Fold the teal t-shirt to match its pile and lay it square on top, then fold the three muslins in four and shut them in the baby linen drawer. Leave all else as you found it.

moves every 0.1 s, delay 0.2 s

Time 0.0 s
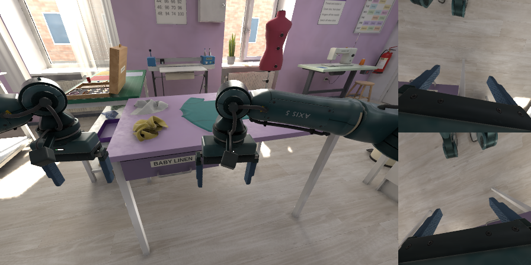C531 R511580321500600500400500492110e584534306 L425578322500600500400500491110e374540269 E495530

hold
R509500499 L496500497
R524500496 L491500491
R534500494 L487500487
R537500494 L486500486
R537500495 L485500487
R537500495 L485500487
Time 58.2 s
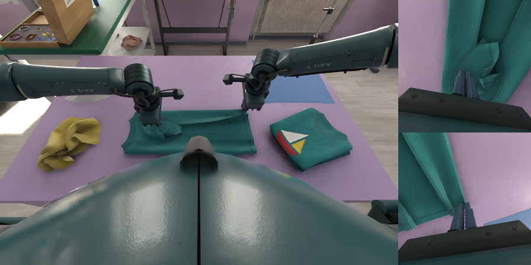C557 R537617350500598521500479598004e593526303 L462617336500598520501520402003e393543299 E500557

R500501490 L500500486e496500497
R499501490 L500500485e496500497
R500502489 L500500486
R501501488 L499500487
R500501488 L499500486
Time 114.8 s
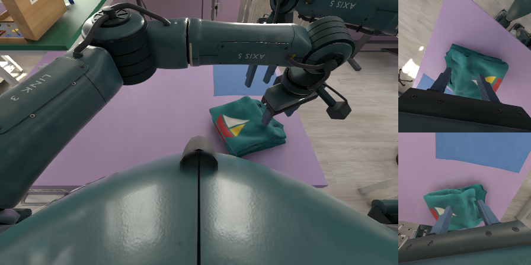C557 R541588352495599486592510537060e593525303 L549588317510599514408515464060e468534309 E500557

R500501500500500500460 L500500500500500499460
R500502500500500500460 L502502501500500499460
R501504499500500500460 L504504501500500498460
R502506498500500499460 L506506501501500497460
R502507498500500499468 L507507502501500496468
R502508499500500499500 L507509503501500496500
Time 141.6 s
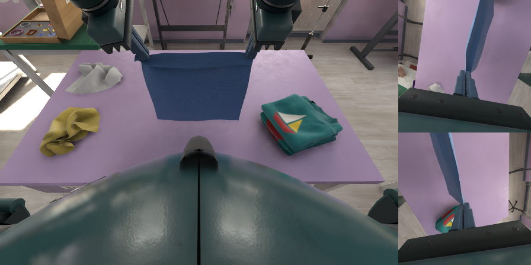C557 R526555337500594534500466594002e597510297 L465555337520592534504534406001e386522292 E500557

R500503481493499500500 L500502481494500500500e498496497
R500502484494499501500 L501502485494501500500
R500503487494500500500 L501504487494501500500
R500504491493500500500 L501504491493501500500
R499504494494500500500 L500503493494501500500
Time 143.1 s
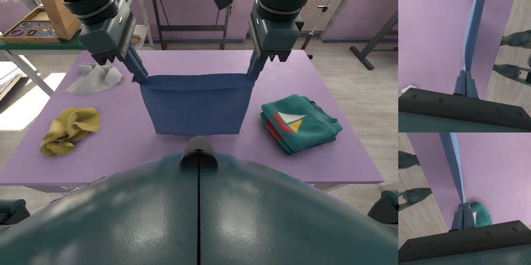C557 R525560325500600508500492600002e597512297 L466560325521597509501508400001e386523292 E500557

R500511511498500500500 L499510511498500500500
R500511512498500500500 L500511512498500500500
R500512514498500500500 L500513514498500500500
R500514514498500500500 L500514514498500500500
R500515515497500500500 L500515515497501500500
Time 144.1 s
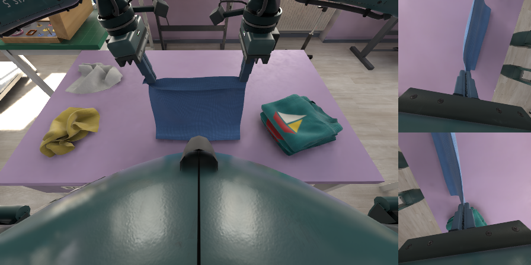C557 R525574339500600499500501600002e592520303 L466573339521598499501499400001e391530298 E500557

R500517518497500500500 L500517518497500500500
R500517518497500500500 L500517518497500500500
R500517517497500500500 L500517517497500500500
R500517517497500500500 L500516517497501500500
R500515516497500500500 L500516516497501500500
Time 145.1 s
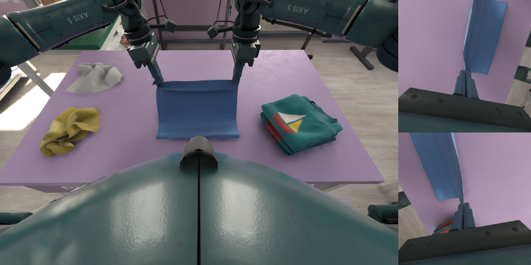C557 R525591356500599488500512599002e579530310 L465590356521597488499488401001e403538305 E500557

R500511512498500500500 L500511512498500500500
R500510510498500500500 L499510511498500500500
R500509509498500500500 L500509510
R500508508 L500508508499501500500
R500505505 L500505505499500500500
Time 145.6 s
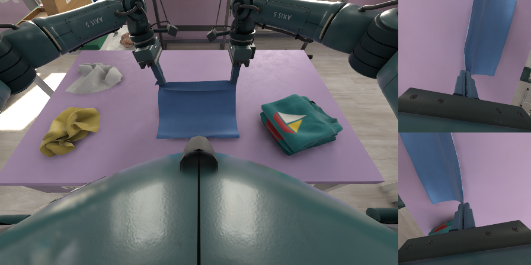C557 R525596362500599484500516599002e572534312 L465595362521597484499484401001e410540308 E500557

hold
hold
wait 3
L500499500
R500500500499500500500
hold
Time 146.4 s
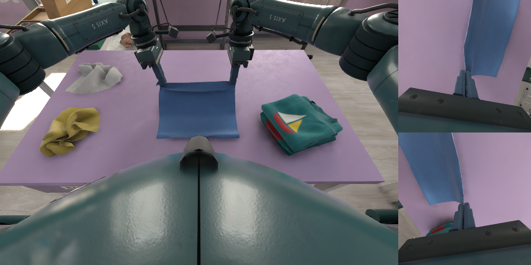C557 R525598364500599483500517599002e569535313 L465598364521596483499483401001e413541309 E500557

R500500500
hold
hold
R500500503502500500500 L500500504501500500500
R501500507504500500500 L500501508503500500500
R501499511505500500500 L500501511505500500500
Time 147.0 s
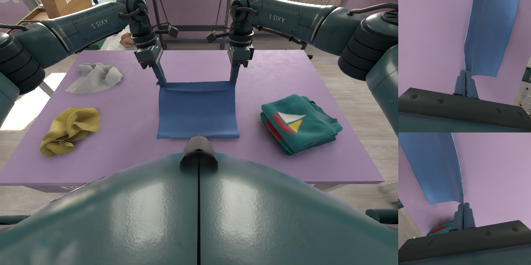C557 R525598364500598483500517598002e568536313 L465597364521596483499483401001e413541309 E500557

R500499512506500500500 L500500512506500500500
R500500514507500500500 L500500513507499500500
R500500515507500500500 L500500514507499500500
R500500516507500500500 L500500516507499500500
R500500516508499499500 L500499517508500500500
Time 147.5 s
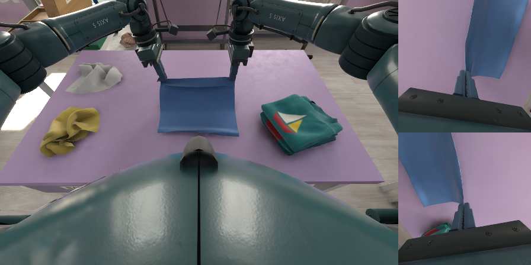C557 R525598370500600493500507600002e568535313 L465598370521598493500493400001e414541310 E500557

R500500516508499500500 L500500516508500500500
R500499515508500500500 L500500515508499500500
R500500514507500500500 L500500514507499500500
R500500513507500500500 L500500513506499500500
R500500511506500500500 L500500512506500501500
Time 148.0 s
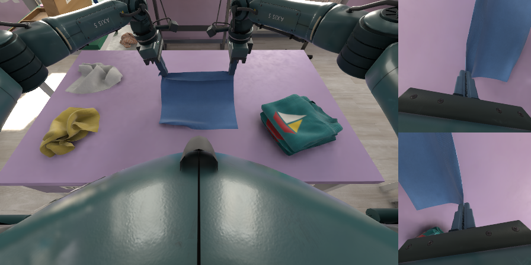C557 R525598378500600505499495600002e567535313 L465597378521598505501505400001e415541310 E500557

R500500509505500500500 L500500509505500501500
R500500506 L500500505
hold
hold
L500500500
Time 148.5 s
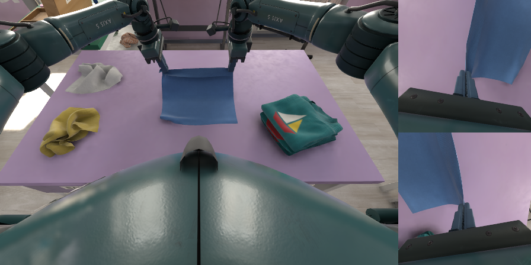C557 R525598383500599514499486599002e567535313 L465598383520597514501514401001e416541310 E500557

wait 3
R500500503501500500500 L500499503502499499500
R500499507503500500500 L500499507503499499500
R499499511505500500500 L499499511505499500500
R500499513506501500500 L500500512506500500500
R500500513506501500500 L500499513506499500500
R500500513506500500500 L499499513506499500500
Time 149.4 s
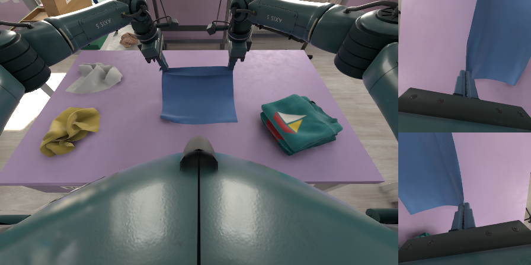C557 R525598386500598518499482598002e566535313 L465597385521596518502517402001e416541310 E500557

R499500512505500500500 L499499512506499500500
R500499509504500500500 L500500509505499500500
R500499505 L500500505
L500500502
hold
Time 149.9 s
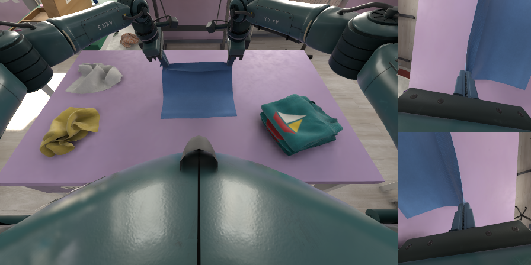C557 R525598392500596527500473596002e564535314 L465597391521594527504527404001e416541311 E500557

hold
R500501497 L501501497
R500502494 L501502493
R501503491 L501503489500501499500
R501504489 L500504488
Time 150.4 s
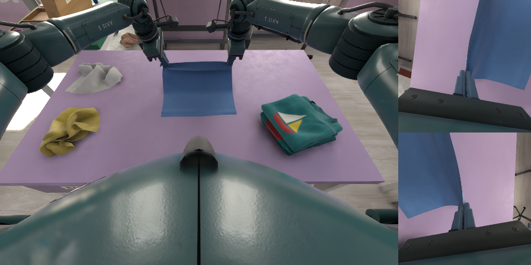C557 R525598392500596527500473596002e565535314 L465597392521594528504528404001e416541310 E500557

R501504488e512496497 L500504486499500499500e488497497
R501504487e512495498 L501505485e488498496
R501504485 L501504484
R501506483499500500500 L501506482
R501506483 L501506481499501499500
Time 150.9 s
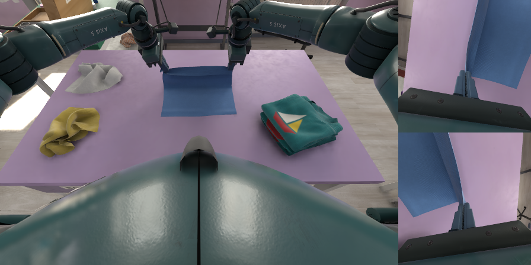C557 R526599386500596527500473596002e571534312 L466599385522594527504527404001e410541308 E500557

R501507482499500500500 L501507479
R501507482 L501507479
R501508481 L501509479499500500500
R501509481499500500500 L501510480499500499500
R501511482 L501510480
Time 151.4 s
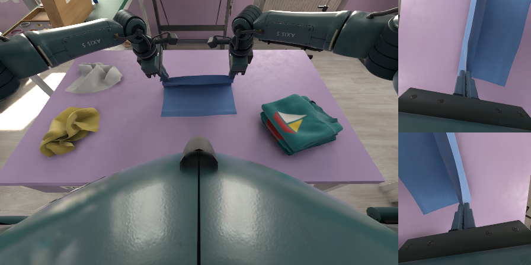C557 R526603377500596526500474596002e578533310 L466602375523594526504526404001e403542305 E500557

R501512483 L501511482
R501513484 L501512482499500499500
R501513486 L501513484
R501514487499500500500 L500514486
R500514489 L500514489
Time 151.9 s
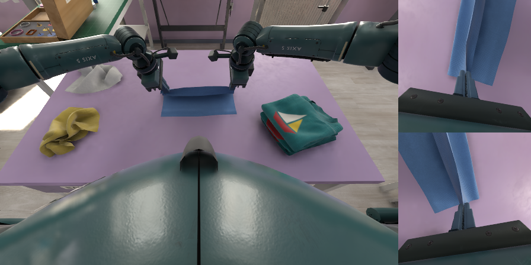C557 R527608368500597526500474597002e583535308 L467607365524594525504525403001e397544301 E500557

R501514491 L500514490499501500500
R501514493 L501513492499501499500
R501514494 L501514493
R500512495 L500513495
R500510497 L500511496
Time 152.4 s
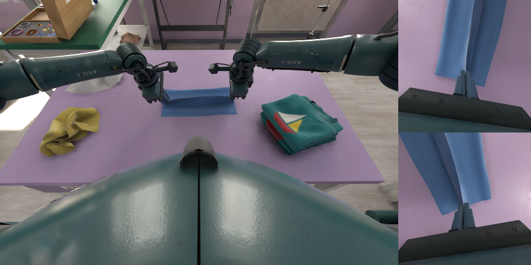C557 R527615362500597525500475597002e585538307 L467615359525594524503524403001e395548299 E500557

R500507498 L500506498
hold
hold
hold
R500500500496499500500 L500500500496500500500
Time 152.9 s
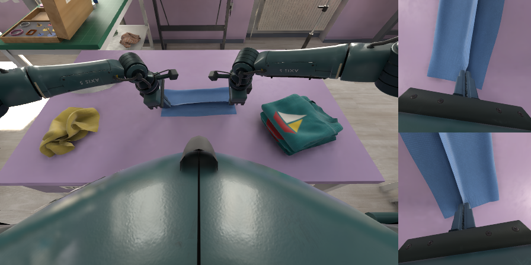C557 R527620361500597525500475597002e585540307 L467619357526594524503524403001e395550299 E500557

R500500500491499500500 L500501500492501500500
R500501500488500500500 L500502500489501500500
R500502499487500500500 L500502500488501500500
R500502499487500500500 L500502500488502500500
R500501499489500500500 L500501500490502500500
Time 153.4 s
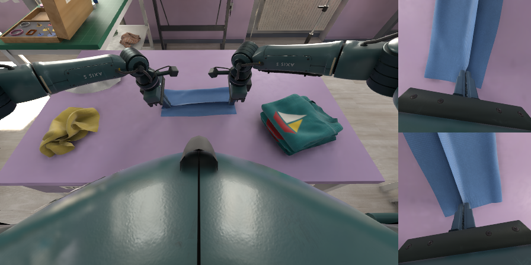C557 R527620361500599512499488599002e583541308 L467619357526596512502512401001e397550300 E500557

R500501499494500500500 L500501500494501500500
hold
R500500500
hold
hold
hold
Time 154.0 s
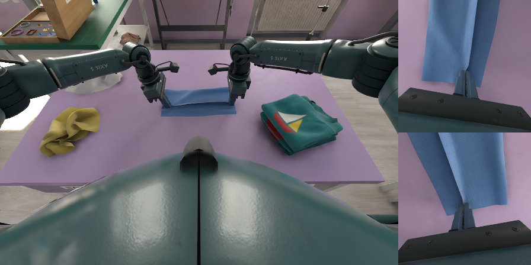C557 R527621360500600500499500600002e578543310 L467620357526597501500500400001e402550303 E500557

hold
R501500501
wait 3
L500501500
R500501500
R500502500 L500502500
R500503500
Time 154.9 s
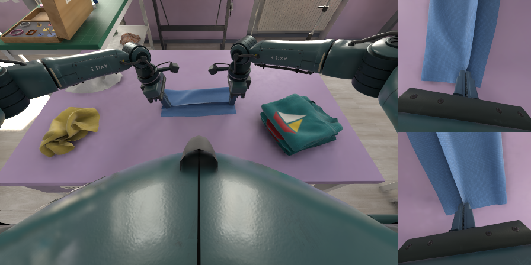C557 R527621360500600500499500600002e578542310 L467620357526597501501501400001e402550303 E500557

hold
R500502500
R500502499499500500510 L500502499499500500510
R500502497499500500508 L500502497499500500508
R500502495500500500511 L500501496500500500510
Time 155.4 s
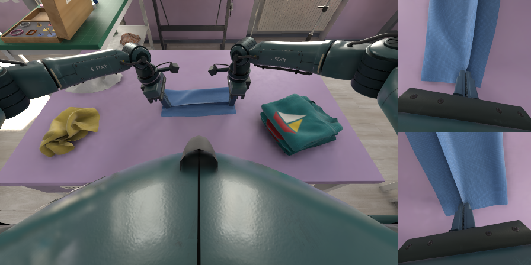C557 R527621361500600500499500600003e578543310 L467620357526597501501501400004e402551303 E500557

R500502495 L500500495
R500502494500500500516 L500500495500500500512
R500502495 L500501495
R500502494499500500508 L500501496500500500508
R500502494 L500500495
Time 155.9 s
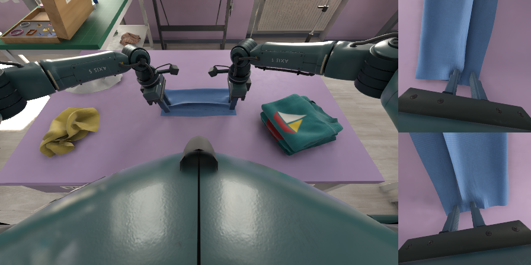C557 R527621358500600500499500600026e579543310 L467620355526597500501500400025e401551302 E500557

R501502495500500500506 L500500496500500500506
R501502495 L500501496
L501501497
R500502498
hold
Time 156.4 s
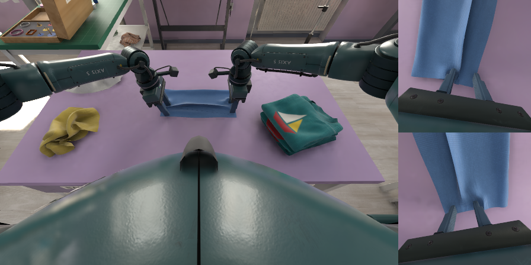C557 R527621356500600500499500600039e581542309 L467620353526596501501501400040e399551301 E500557

L500500500
hold
R500498499 L500497500499500501500
R500492499 L500490500499500502500
R500484500 L500483500500500504500
R500477500 L501477500500500505500
R500475500 L501475500500500505500
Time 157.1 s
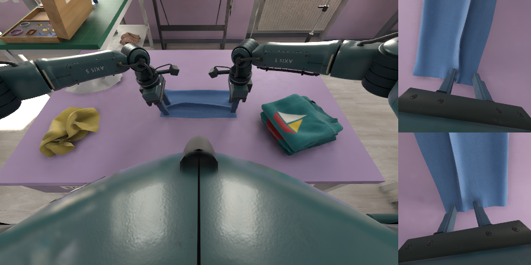C557 R527619355500600500499500600039e581542309 L467618352524597500501500400039e399550301 E500557

R500474500 L500474501500500505500
R500477500 L499477500500500505500
R499480500 L500480500500500504500
R499486500 L500487500499500503500
L500494500
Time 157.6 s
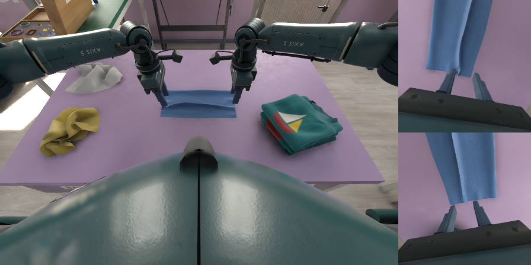C557 R527608356500600500499500600039e584536308 L467606353516599500501500400039e401543304 E500557

hold
hold
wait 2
L503503503500500501490
L505507506500500502500
L507510508500500503500
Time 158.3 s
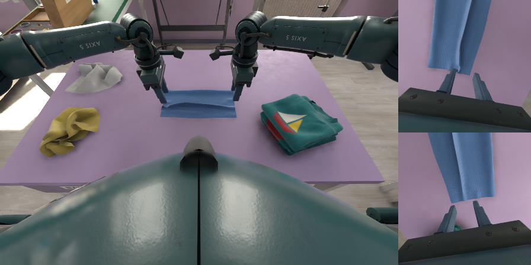C557 R527604356500600500499500600039e584534308 L467603353513599499501499400039e401541304 E500557

L508512509501500503500
L508513510501500503500
L507515509500500503500
L506517507500500504500
L505518506500500504500
